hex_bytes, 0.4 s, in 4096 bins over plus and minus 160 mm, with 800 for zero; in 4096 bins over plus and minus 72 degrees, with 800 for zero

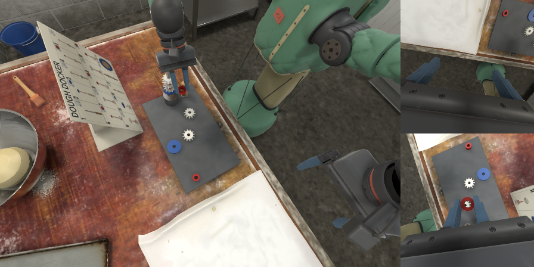R -23 508 357, 18 86 -47, -94 0 -35, 26. L 274 358 17, 0 100 0, -43 0 90, 110. Camera 737, 7 93 36, 100 -8 0

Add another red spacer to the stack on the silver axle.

6188BC4A18208027BAD4D8018027FF800800800000
